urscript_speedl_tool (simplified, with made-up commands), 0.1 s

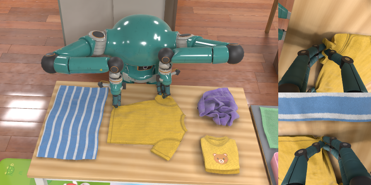R -86 1195 1200, 0 100 -3, 3 3 100, 0, tips 0 -8 145, 12 3 147, -12 2 146. L 142 1183 1257, 2 100 -4, 43 -4 -90, 0, tips 0 7 145, 12 -4 146, -12 -6 147. Base. Camera 1993, 1 68 73, 100 -2 0

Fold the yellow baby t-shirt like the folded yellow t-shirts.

right: speedl(in_tool([-0.002, -0.009, -0.020, -0.07, 0.00, 0.00]), a=5)
right: rq_move(255)
right: set_thumb([0.000, 0.000, 0.000])
right: set_index([0.000, 0.000, 0.000])
right: set_middle([0.000, 0.000, 0.000])
left: speedl(in_tool([-0.010, 0.023, -0.054, 0.12, 0.00, 0.21]), a=5)
left: rq_move(255)
left: set_thumb([0.000, 0.000, 0.000])
left: set_index([0.000, 0.000, 0.000])
left: set_middle([0.000, 0.000, 0.000])
set_base([0.000, 0.000, 0.00])
